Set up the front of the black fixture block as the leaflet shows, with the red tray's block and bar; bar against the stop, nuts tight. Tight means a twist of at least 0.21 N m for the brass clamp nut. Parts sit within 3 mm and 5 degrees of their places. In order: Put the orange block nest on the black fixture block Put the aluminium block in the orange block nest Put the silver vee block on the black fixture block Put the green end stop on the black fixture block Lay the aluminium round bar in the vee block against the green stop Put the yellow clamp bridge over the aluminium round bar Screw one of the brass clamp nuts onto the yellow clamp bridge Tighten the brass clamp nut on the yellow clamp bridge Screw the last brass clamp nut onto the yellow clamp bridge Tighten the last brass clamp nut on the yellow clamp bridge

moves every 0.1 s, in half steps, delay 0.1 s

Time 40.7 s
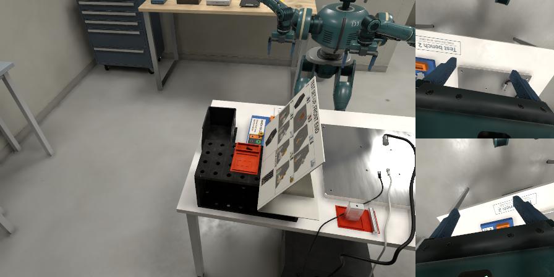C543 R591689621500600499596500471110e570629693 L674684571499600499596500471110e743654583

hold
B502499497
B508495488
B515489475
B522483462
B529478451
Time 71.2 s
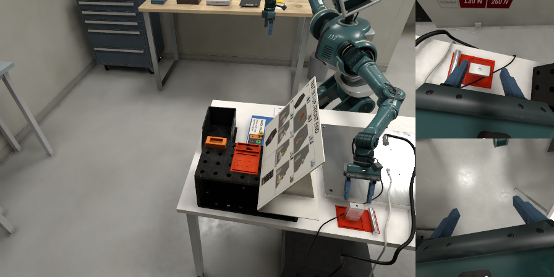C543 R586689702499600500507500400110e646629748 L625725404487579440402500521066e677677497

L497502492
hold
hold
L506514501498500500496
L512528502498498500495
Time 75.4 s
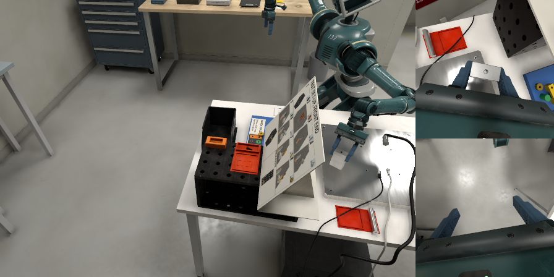C543 R586689702499600500507500400110e646629748 L618710457456579457431501572050e709690507

L473470608502528502500e505504503
L471470608502526502500e496500499
L469472608502526500500e489496494
L467474609502528500500e482492491
L467474609502528500500e478490487
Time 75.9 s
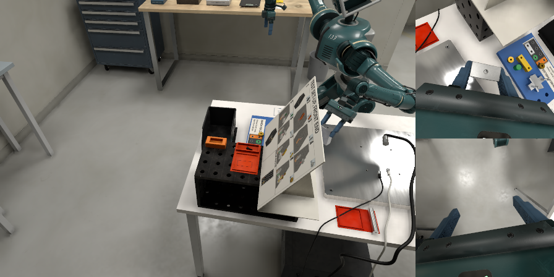C543 R586689702499600500507500400110e646629748 L611703483447579467448500585050e708690506

L465472609502528500500e469486483
L464474607502528500500e456482481
L462474605502526500500e450480478
L462472605500526500500
L460472606500528500500
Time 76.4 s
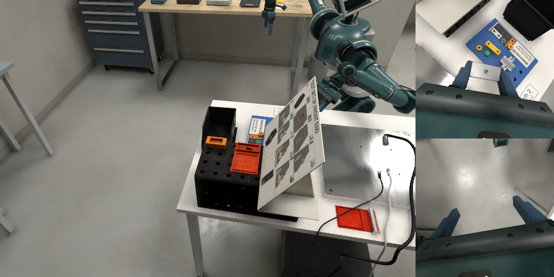C543 R586689702499600500507500400110e646629748 L600695514441579483473500596050e696684501

L460474604500530500500
L457472600502530500500
L457470598502532500500
L457468596500534500500
L460470589500534502500
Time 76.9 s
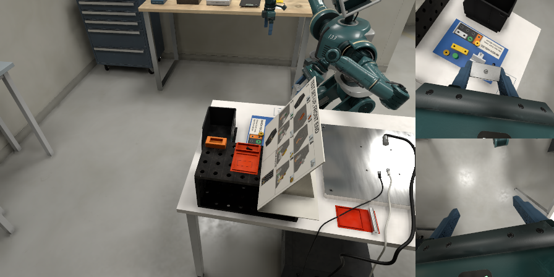C543 R586689702499600500507500400110e646629748 L588688541439579501502500600050e675673497

L467474570500530502500
L473480549500526500500
L481484531500518500500
L489490520502512502500e490486504
L495494509
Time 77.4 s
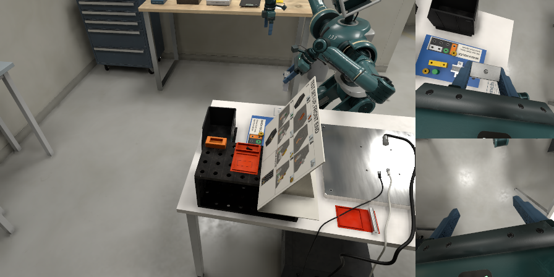C543 R586689702499600500507500400110e646629748 L581683553440579513522500598050e664667498

L498496502500502500500
hold
hold
hold
hold
hold
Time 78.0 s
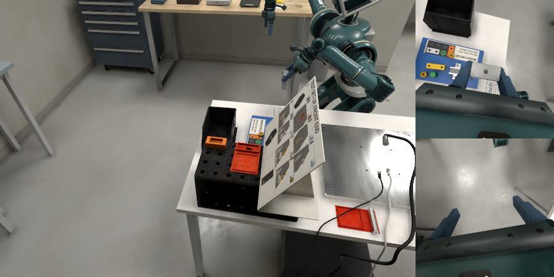C543 R586689702499600500507500400110e646629748 L581683554440579515524500597050e664667498

L502500500
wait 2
L500498500
hold
B502499500
B505497501
B510495502
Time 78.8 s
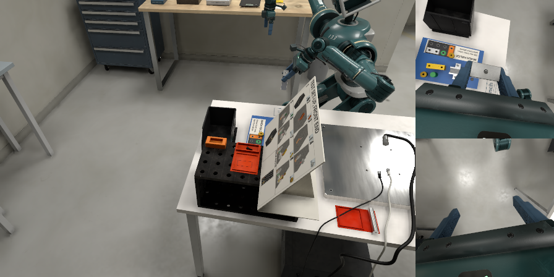C543 R585689703499600500507500400110e645629748 L580683554440579515524500597050e664667498

B516492502
B522488503
B527485504
B532483504
B536481505
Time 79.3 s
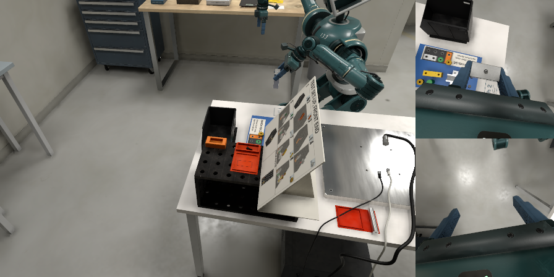C543 R571689707499600500508500400110e631629754 L569683559440579514523500597050e652667504

B541479506
B545476507
B548474507
B552472507
B555471508
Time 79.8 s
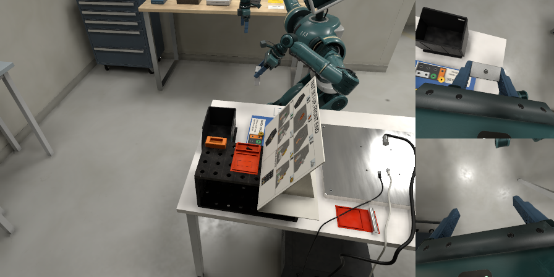C543 R544689716499600500511500401110e602629764 L545683567440579512520500598050e630667515

B558469508
B560468508
B563467509
B564467509
B564466509
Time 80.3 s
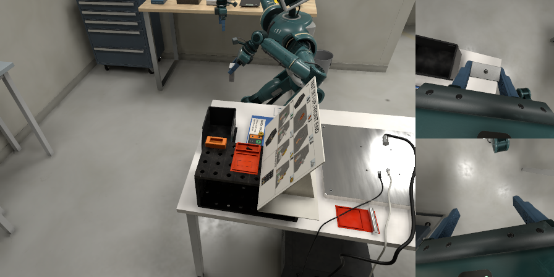C543 R506689726499600500514500401110e563629776 L512683578440579511517500599050e599667528

B564466509
B565466510
B565466510
B563467509
B561468508
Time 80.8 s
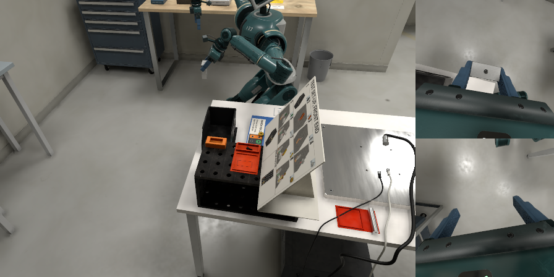C543 R463689737499600500518500402110e522629788 L475683589439579508513500599050e567667541

B560468508
B558469508
B555471508
B551473508
B548475507
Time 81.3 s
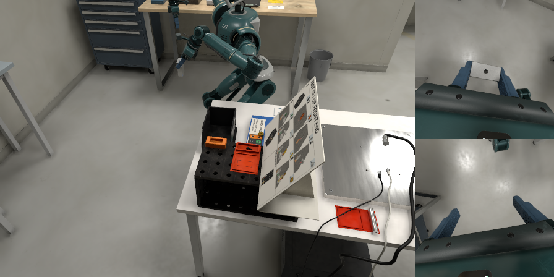C543 R429689744499600500521500402110e486629797 L445683596439579506510500599050e538667552

B544477506
B540479506
B535481505
B530484504
B525487504
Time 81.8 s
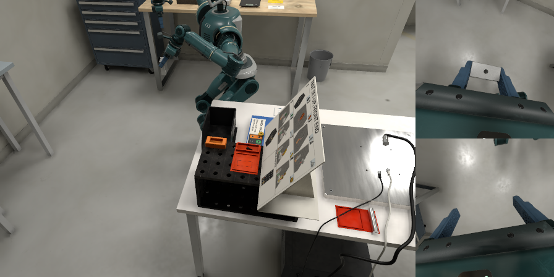C543 R408689748499600500522500403110e461629802 L427683601439579505508500600050e518667558

B520489503
B515492502
B509495501
B504498501
B503499503
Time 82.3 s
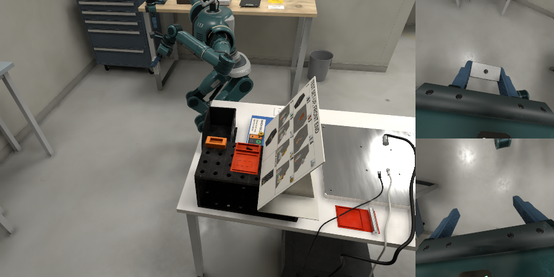C543 R400689749499600500523500403110e452629804 L420683602439579505508500600050e511667561

B505499507
B510498513
B515497519
B519497526
B523496531
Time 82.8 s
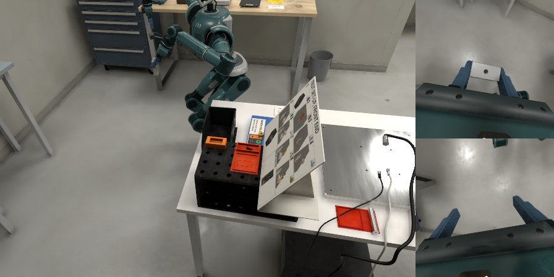C543 R391689743499600500529500404110e440629800 L419683597439579501502500600050e513667561

B527496536
B531495541
B535494547
B539494552
B542494556
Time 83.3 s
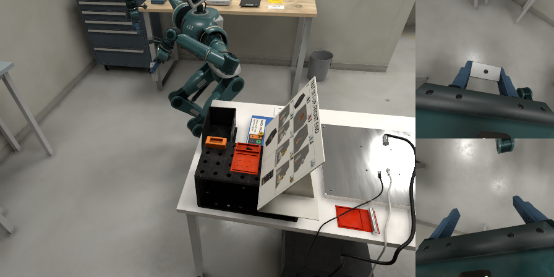C543 R364689718499600499546500411110e406629786 L419683580439579490483500599050e517667561

B545494560
B549494564
B551493568
B553493572
B556493575
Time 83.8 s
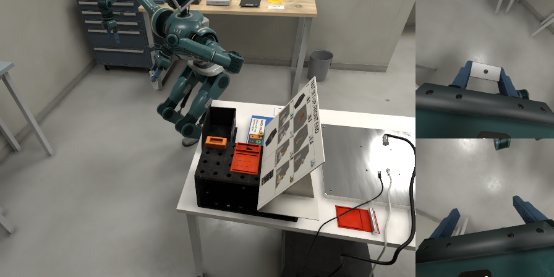C543 R336689677500600499567500426110e361629754 L424683557444579475459500591050e523667564

B558493577
B560493580
B562493582
B563493583
B563492584
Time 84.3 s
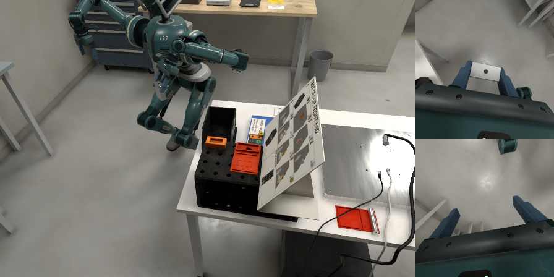C543 R319689625500600499585500447110e318629701 L436683534453579461436500577050e530667568

B564492585
B564493586
B564493585
B564493585
B563493584
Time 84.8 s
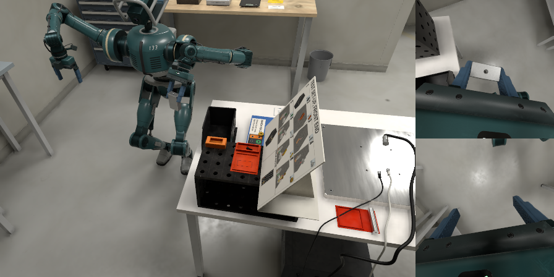C543 R317689562500600499597500477110e292629633 L457683513468579448415500552050e535667575

B562493583
B560493581
B559492579
B557493577
B556493575
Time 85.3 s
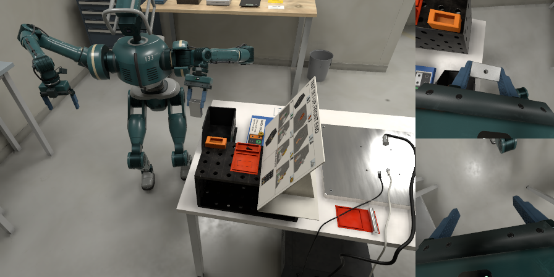C543 R334689505500600499600500507110e288629565 L482683500485579440403500524050e538667584

B553493571
B550493567
B548494564
B545494559
B541494555
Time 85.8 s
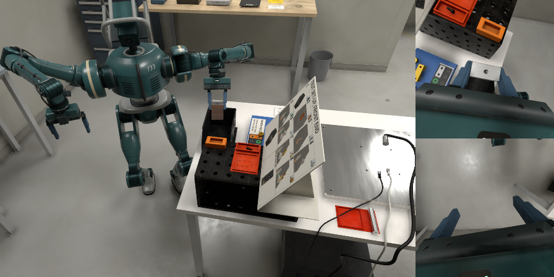C543 R360689463500600499595500532110e301629510 L506683496501579439400500499050e538667590

B537494550
B534495546
B531495541
B526496535
B522496529
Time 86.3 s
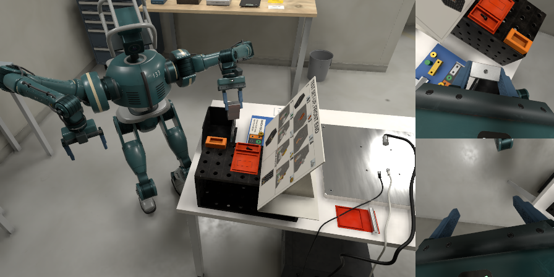C543 R383689440500600499588500547110e317629476 L521683496511579440402500482050e538667595

B518497524
B513497518
B509498513
B505499507
hold
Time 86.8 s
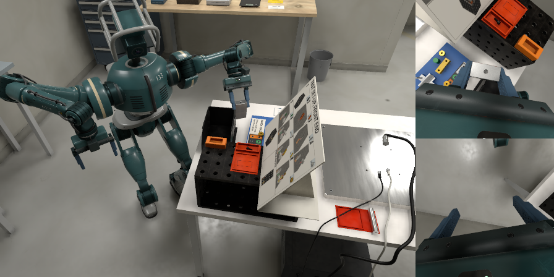C543 R393689432500600499585500552110e324629464 L527683497515579440403500476050e537667597

hold
hold
hold
hold
L495496495500504500500
L488492486500510500500
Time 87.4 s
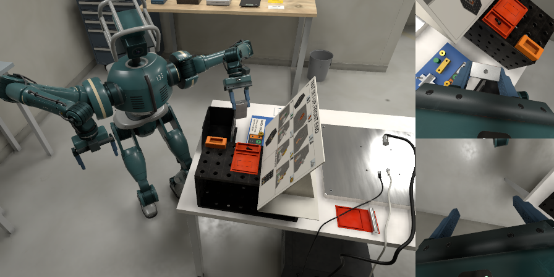C543 R393689432501600499585500552110e324629465 L526683496513579440402500478050e537667596

L477486471500514500500
L467480457500516500500
L455476444500518500500
L447474434498520500500
L444474426498522500500
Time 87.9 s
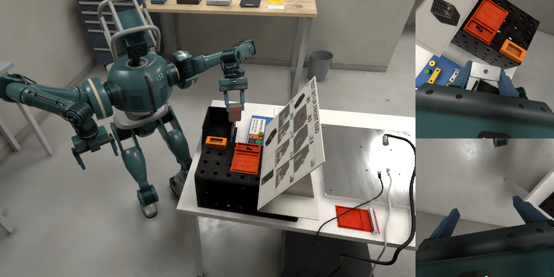C543 R393689432501600499585500552110e324629465 L515677482503579439400500495050e540660582

L441478424498522500500e497460419
L440488427498522500500
L444498430498522498500
L454512440500522500500
L465522455500518500500
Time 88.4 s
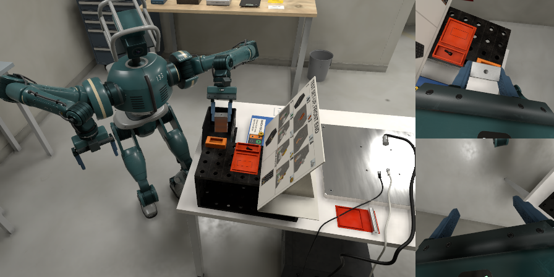C543 R393689432501600499585500552110e324629465 L501677463490579440401500516050e539653562

L478524473498512500500
L488522488498508500500
L495514497
L500506500
hold
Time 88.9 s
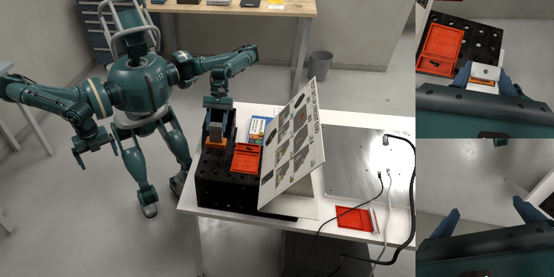C543 R393689432501600499585500552110e324629465 L498681460487579439402500521050e539655558

L500500502
hold
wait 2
L500500502
L499504506
L499508506
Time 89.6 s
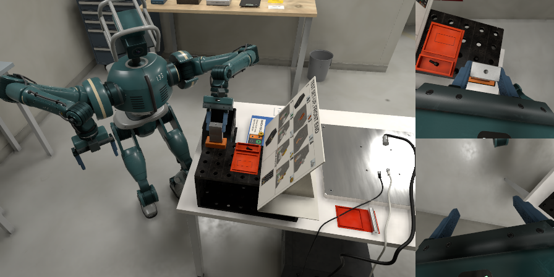C543 R393689432501600499585500552110e324629465 L498682461487579439402500520050e539655558

L500510502
L500510500
L500508500
L500508502
L500508502
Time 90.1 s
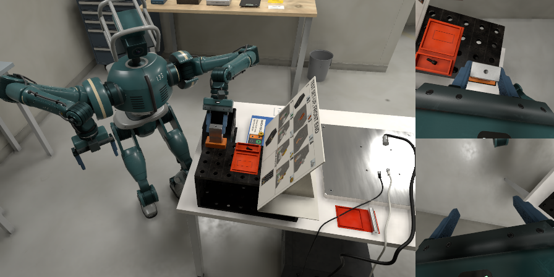C543 R393689432501600499585500552110e324629465 L498685461487579439402500520050e539657559

L500508500
L500508500
L500508500
L500506500
L500504500
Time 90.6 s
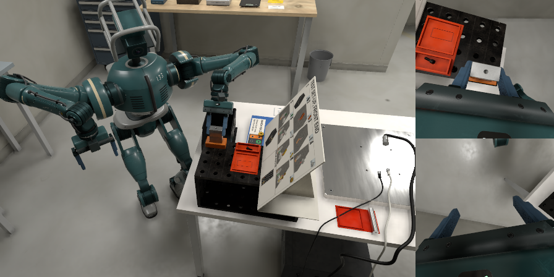C543 R393689432501600499585500552110e324629465 L498687461488578439402500520050e540657559

L500504500502500500500
hold
hold
L500498500500500500500
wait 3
L500500500500500500514
L500500500500500500510
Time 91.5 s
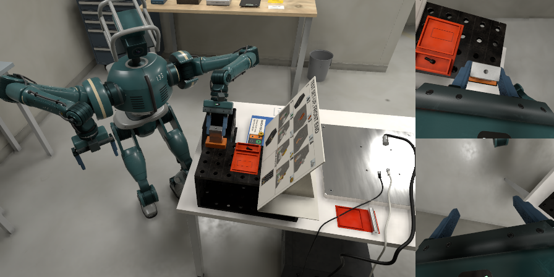C543 R393689432501600499585500552110e324629465 L498687461488579439402500520058e540657559

hold
hold
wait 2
L500488500
L500472500
L500454502
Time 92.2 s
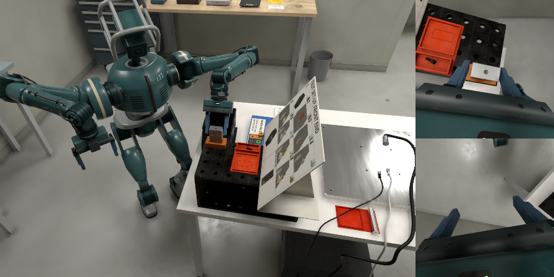C543 R393689432501600499585500552110e324629465 L498683461488579439402500520060e539656559

L501448504502502500500
L503458508504508499500
L508474513506516499500
L514484522508522499500
L521490531510526496505
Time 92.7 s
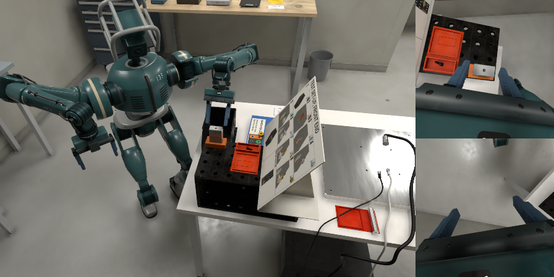C543 R393689432501600499585500552110e324629465 L500674464482581445405500531060e539654559

L531496542512530496500
L540504550514532496508
L548512557513534494500
L554520560513536492504e505512534
L561530563513536490500
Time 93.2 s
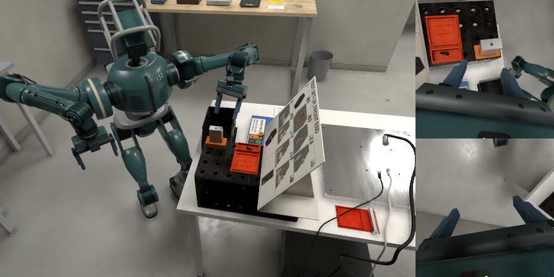C543 R393689432501600499585500552110e324629465 L513677480472589463421500561073e540658566

L565536565511536490504
L567542566511536490500
L569546566510536488504
L573552563510536488500
L575556565508536489504
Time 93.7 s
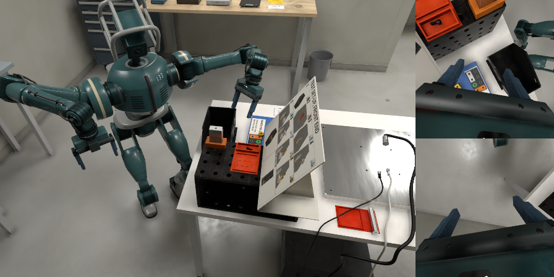C543 R393689432501600499585500552110e324629465 L532689498471594482445500584085e541664576

L577558563506534487500
L578560560506534485500
L578560558506536485500e496510529
L576560557506536487500
L575558553504536485500
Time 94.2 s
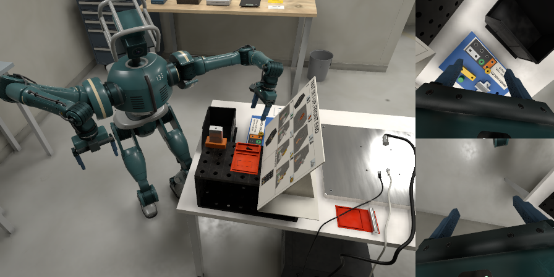C543 R393689432501600499585500552110e324629465 L550704513479598494472500596085e541669585

L575558549504536485500
L574556545502536486500
L569552542501536484500
L562548535499534484500
L553546528498534486500
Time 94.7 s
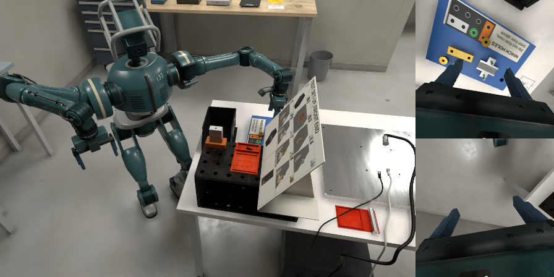C543 R393689432501600499585500552110e324629465 L569719525492600501505500600085e540673590

L542540520498530488500
L530534513498524488500
L520528509499516492500
L509524505499508496500
L504516501
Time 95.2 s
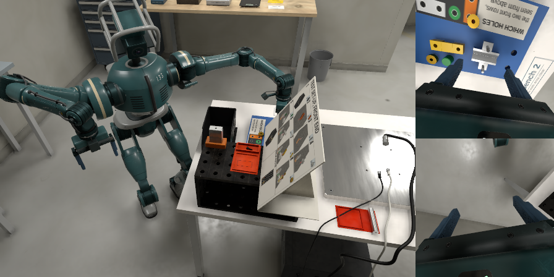C543 R393689432501600499585500552110e324629465 L577728529500600500525500597085e539675593

L500508500
L500502498
hold
hold
hold
L498514500500500500503
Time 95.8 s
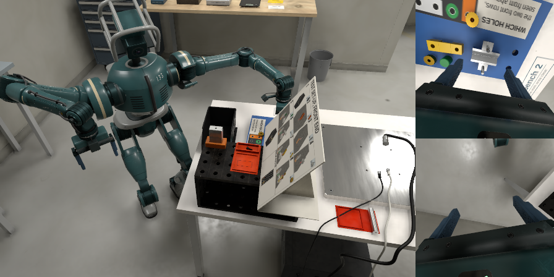C543 R393689432501600499585500552110e324629465 L577729529500600500525500597086e539675593

L498530500500500500496
L498546502
L496554503500498500500
L496550503
L498540500
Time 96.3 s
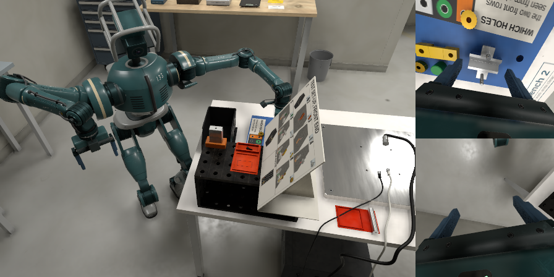C543 R393689432501600499585500552110e324629465 L576740529500600501524499597081e539677593

L500530500
L500522500
L500512500
hold
hold
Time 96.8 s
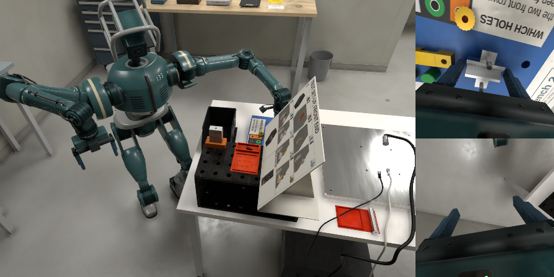C543 R393689432501600499585500552110e324629465 L576745529500600500524500597081e539678592

L500500500500500500474
hold
hold
hold
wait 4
L500490500
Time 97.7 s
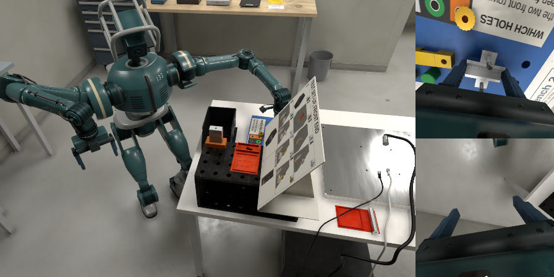C543 R393689432501600499585500552110e324629465 L576745529500600500524500597070e539678592

L500478500
L500466500
L498458498
L489448494
L476438490
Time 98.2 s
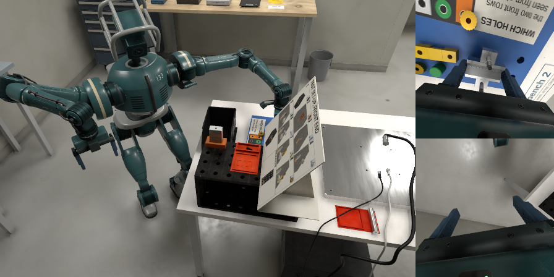C543 R393689432501600499585500552110e324629465 L575736529500600500524500597070e539676593

L457428485
L444422477e498482500
L436420470500498500500e500480490
L431420462e505482481
L431422458e507484470
